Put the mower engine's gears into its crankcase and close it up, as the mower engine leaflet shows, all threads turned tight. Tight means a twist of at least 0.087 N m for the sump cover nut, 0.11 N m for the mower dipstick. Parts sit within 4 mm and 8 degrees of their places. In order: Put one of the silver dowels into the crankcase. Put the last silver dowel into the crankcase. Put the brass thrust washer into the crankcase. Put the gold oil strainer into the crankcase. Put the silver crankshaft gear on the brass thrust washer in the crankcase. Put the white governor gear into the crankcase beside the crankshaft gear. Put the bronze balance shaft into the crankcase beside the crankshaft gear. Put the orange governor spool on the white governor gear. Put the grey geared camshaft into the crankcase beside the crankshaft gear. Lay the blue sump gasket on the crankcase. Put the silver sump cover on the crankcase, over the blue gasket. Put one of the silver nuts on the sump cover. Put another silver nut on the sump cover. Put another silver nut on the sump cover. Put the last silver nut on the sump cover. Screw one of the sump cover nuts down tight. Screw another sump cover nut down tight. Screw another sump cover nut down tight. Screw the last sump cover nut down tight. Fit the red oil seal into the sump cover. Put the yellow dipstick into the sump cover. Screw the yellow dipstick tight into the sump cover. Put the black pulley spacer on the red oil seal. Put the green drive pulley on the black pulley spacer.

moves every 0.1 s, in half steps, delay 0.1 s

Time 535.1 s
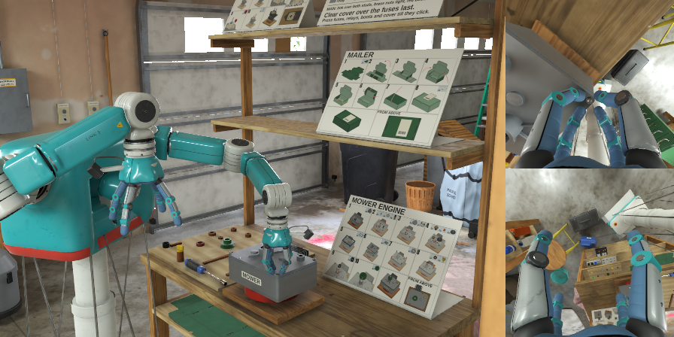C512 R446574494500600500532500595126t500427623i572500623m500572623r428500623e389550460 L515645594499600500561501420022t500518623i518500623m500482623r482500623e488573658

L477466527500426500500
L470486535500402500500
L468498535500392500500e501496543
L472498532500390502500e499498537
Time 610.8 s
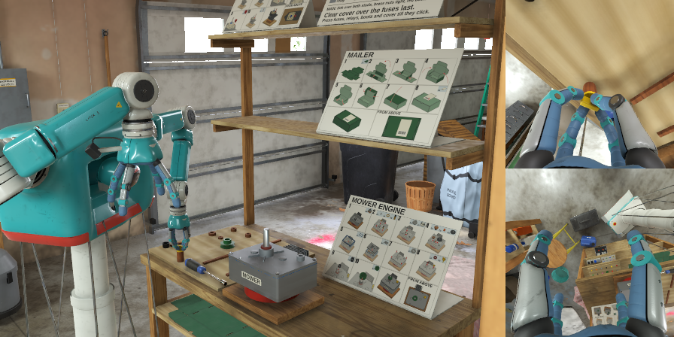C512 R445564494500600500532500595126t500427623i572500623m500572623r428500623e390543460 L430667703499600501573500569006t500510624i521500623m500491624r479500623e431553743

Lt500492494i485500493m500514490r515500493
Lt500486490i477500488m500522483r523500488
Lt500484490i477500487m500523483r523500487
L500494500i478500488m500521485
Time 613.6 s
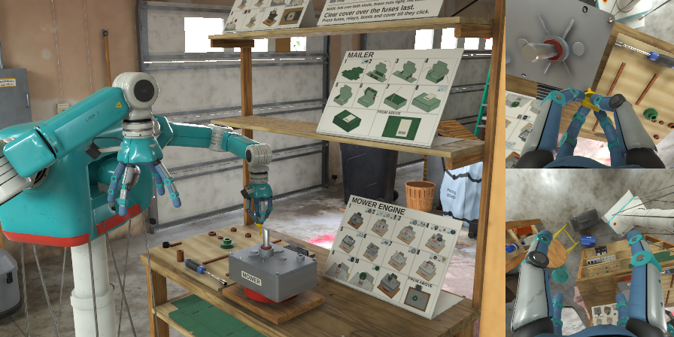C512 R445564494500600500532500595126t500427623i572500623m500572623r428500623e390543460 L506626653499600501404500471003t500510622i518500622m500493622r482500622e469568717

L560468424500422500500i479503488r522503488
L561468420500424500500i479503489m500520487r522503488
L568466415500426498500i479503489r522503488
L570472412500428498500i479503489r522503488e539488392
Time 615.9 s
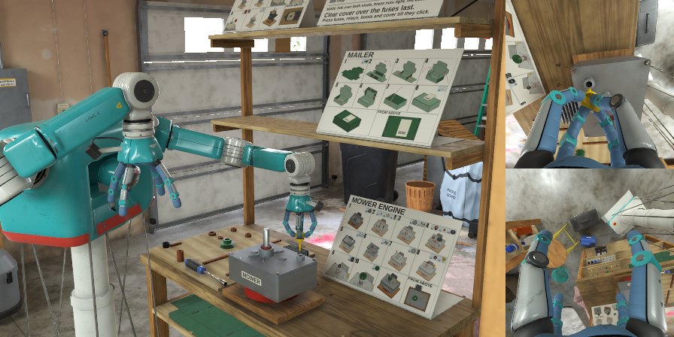C512 R445565494500600500532500595126t500427623i572500623m500572623r428500623e390543460 L534629620499600501481501402003t500510622i518500622m500494622r482500622e486574673

L500516500i479504489r522504488
L498516500i479505489m500518488r522505488
L498520500i479505489r522505488
L498522500i479505489r522505488
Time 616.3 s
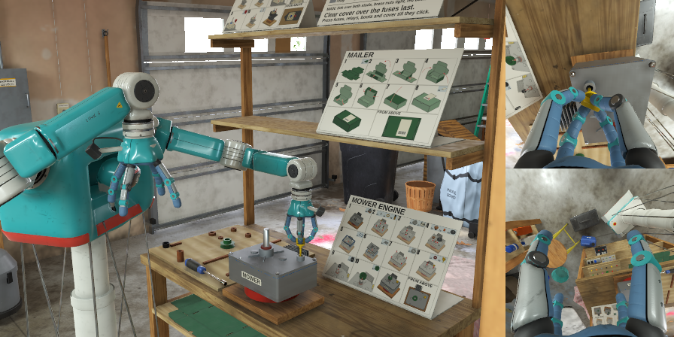C512 R445565494500600500532500595126t500427623i572500623m500572623r428500623e390543460 L534633620497600499481499402003t500510622i518500622m500493622r482500622e485576672

L498524500t500483488i479505488r522505488
L498524502i479505488r522505488
L498518500i479505489r522505488
L498510500500526500500t500483489i479505489r522505488
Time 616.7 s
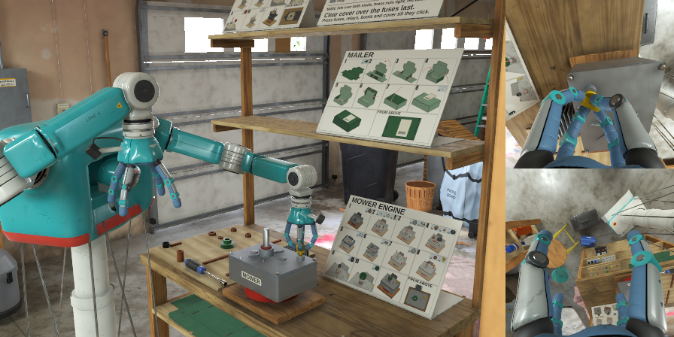C512 R445565494500600500532500595126t500427623i572500623m500572623r428500623e390543460 L534639620497600499481499402003t500510622i518500622m500493622r482500622e484579671

L498502500500570500500i479505489r522505488
L498498500500600500500i479505489r522505488e505486495
L498498500500610500500i479505488r522505488
L498498500500610500500i479505488r522505488
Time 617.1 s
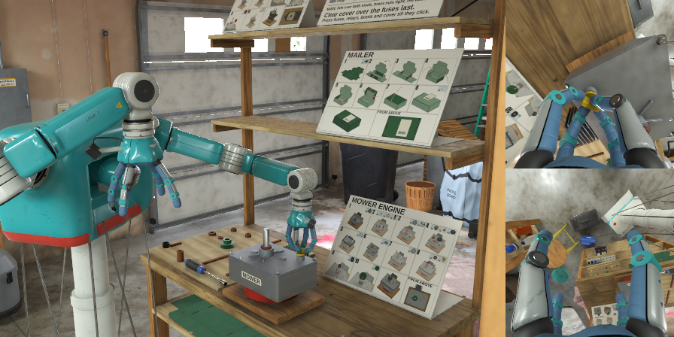C512 R446564494500600500532500595126t500427623i572500623m500572623r428500623e390543460 L534641620497600500440498420003t500509622i518500622m500493622r482500622e485578670

L498498500500612500500i479505489r522505488
L498498500500612500500i479505489r522505488
L496498501500612500500i479505489r522505488
L496498501500612500500i479505488r522505488e504488501
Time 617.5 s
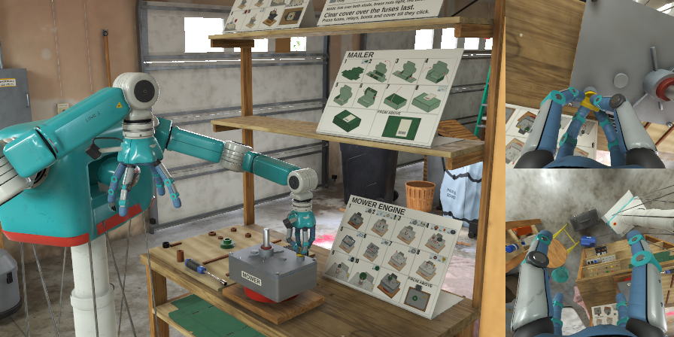C512 R445565494500600500532500595126t500427623i572500623m500572623r428500623e390543460 L534641620497600502400497491003t500509622i518500622m500493622r482500622e485576670

L496498501500612500500i479505488r522505488
L496498501500612500500i479505488m500518488r522505488
L496498501500612500500i479505489r522505488
L496498501500612500500i479505489r522505488
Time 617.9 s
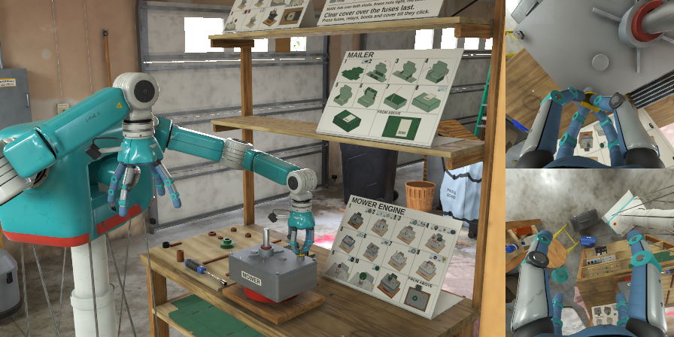C512 R445565494500600500532500595126t500427623i572500623m500572623r428500623e390543460 L534641620498600502427497569003t500509622i518500622m500493622r482500622e486574670

L496498503500612498500i479505489r522505488
L496498503500610498500i479505489r522505488
L496498503500612500500i479505489r522505488e503488505
L496498503500612500500i479505489r522505488
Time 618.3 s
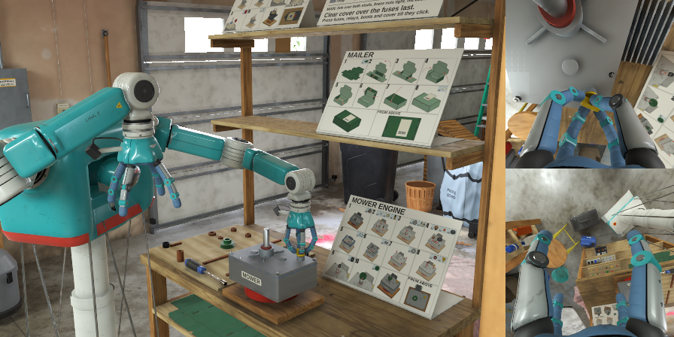C512 R445565494500600500532500595126t500427623i572500623m500572623r428500623e390543460 L534641619501600502503498600003t500509622i518500622m500493623r482500622e486574671

L498498502500612500500i479505489r522505488
L498498502500612500500i479505489r522505488
L498498502500612498500i479505489r522505488
L498498502500612498500i479506489r522505488
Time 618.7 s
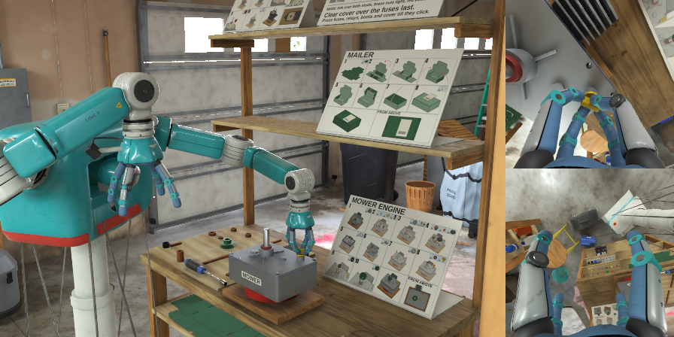C512 R445565494500600500532500595126t500427623i572500623m500572623r428500623e390543460 L534641620500600501576499565003t500509622i518500622m500493622r482500622e486572672

L498498502500610500500i479506489r522506488
L498498502500612500500i479506489m500517489r522506488e502490502
L498498502498612500500i479506489r522506488
L498498500498588500500i479506489r522506488
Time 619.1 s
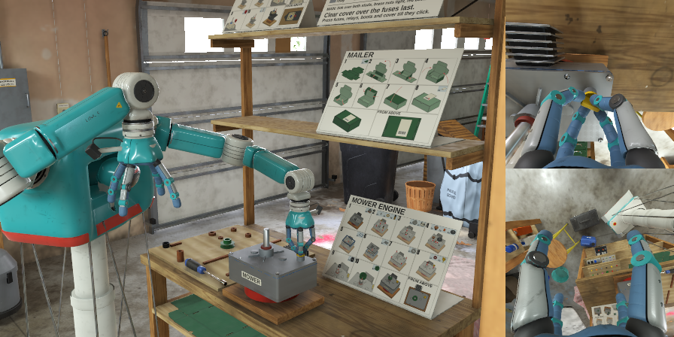C512 R445565494500600500532500595126t500427623i572500623m500572623r428500623e390543460 L534641620500600499599500486003t500509622i518500622m500493622r482500622e487571673

L498496500500542498500i479506489r522506488
Li479506489r522506488
Li479506489r522506488
Li479506489r522506488
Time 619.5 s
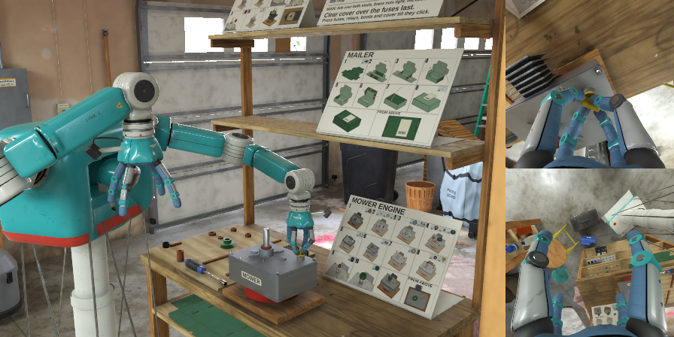C512 R445565494500600500532500595126t500427623i572500623m500572623r428500623e390543460 L534641620500600499586499449003t500509622i518500622m500493622r482500622e487570673

Li479506489r522506488
Li479506489r522506488
L498496498i479506489r522506488
Li479506489r522506488
Li479506489r522506488
Li479506489r522506488
Li479506489r522506488
Lt500487492i483504492m500513492r517504491
Lt500495498i494502498m500505498r506502498
Lt500501500i501500500m500499500r499500500
Lt500502500i502500500m500498500r498500500
Lt500503500i503500500m500497500r497500500
Lt500504500i503500500m500496500r496500500
Lt500512500i510500500m500485500r491500500
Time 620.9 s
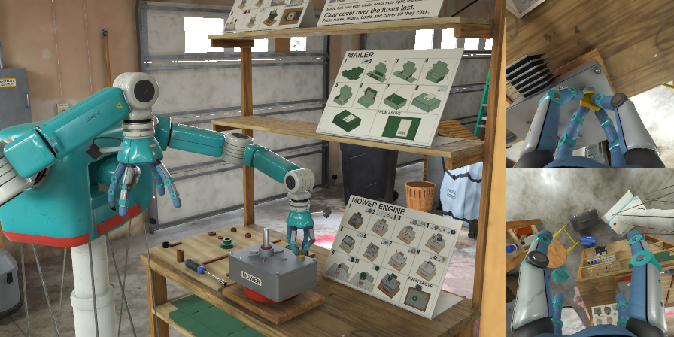C512 R445565494500600500532500595126t500427623i572500623m500572623r428500623e390543460 L534641620500600498586499449009t500513623i522500623m500490623r479500623e487570673

Li511500500r494500500
Li507500500r497500500
Li500500501r501500500
L498498502500494500500i495500500
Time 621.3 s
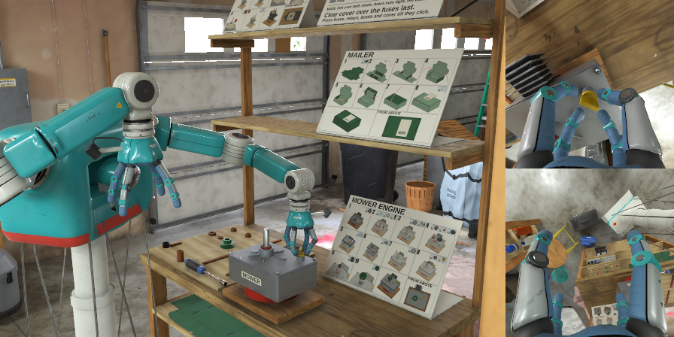C512 R445565494500600500532500595126t500427623i572500623m500572623r428500623e390543460 L534641620500600498586499449033t500523623i531500623m500477623r473500623e487570673

L498498500500454502500i494500500
L498496500500410502500t500501501r501500501
L498496498500390500500
L498498500500386500500e500502498
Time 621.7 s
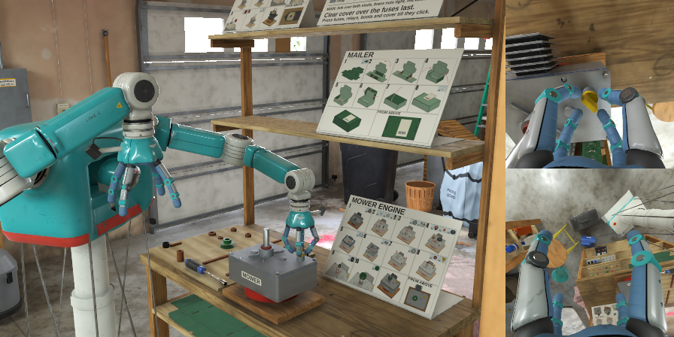C512 R445565494500600500532500595126t500427623i572500623m500572623r428500623e390543460 L534641620500600499600500492035t500524623i525500623m500476623r475500623e487571673

L498498500500386500500
L500496500500386500500
L498498500500388500500
L500496500502388500500
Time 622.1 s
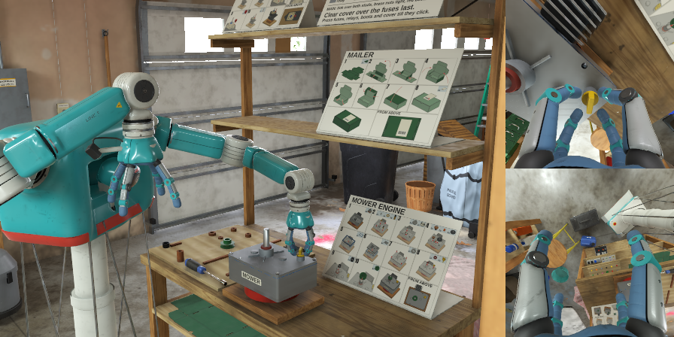C512 R445565494500600500532500595126t500427623i572500623m500572623r428500623e390543460 L534641619501600500572499570036t500525624i525500623m500476623r475500623e486572672

L498496500500386500500e502502491
L498498500500386500500
L500496502500386500500
L500496500500386500500
